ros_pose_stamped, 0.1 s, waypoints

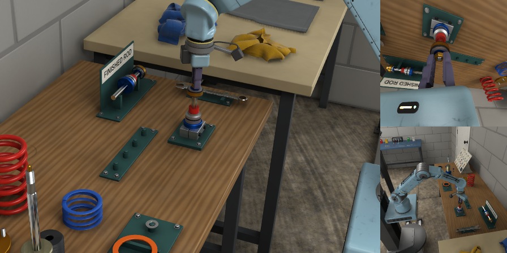R 605 -106 157, 0 0 -100, -49 87 0, 16. Camera 197 1211 860, 26 -82 -51, -94 -33 6
pose: {position: {x: 0.6052, y: -0.1064, z: 0.1572}, orientation: {x: -0.251, y: 0.968, z: 0.002, w: 0.002}}
gripper: {position: 0.0158}

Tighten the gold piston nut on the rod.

pose: {position: {x: 0.6141, y: -0.1061, z: 0.1552}, orientation: {x: 0.098, y: 0.995, z: -0.002, w: 0.004}}
gripper: {position: 0.0001}
